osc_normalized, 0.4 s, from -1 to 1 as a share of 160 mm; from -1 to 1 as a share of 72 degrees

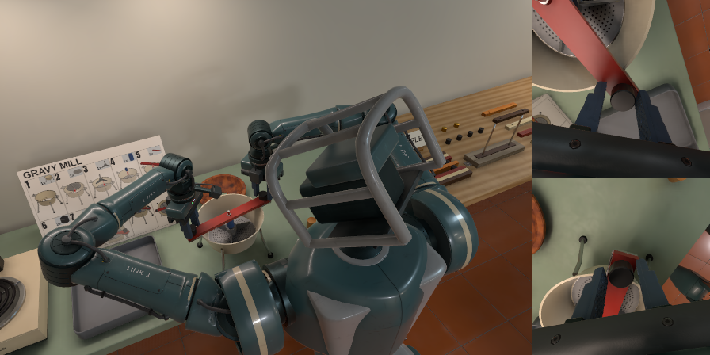R 445 18 183, 0 0 -100, -77 -64 0, 35. L 405 246 182, -1 0 -100, -78 63 0, 35. Base. Camera -297 296 925, 71 -28 -65, -39 -92 -4

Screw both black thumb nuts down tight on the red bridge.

[0.000, 0.000, 0.000, 0.000, 0.000, -0.116, 0.62, 0.000, 0.000, 0.000, 0.000, 0.000, -0.130, 0.58, 0.000, 0.000, 0.000]
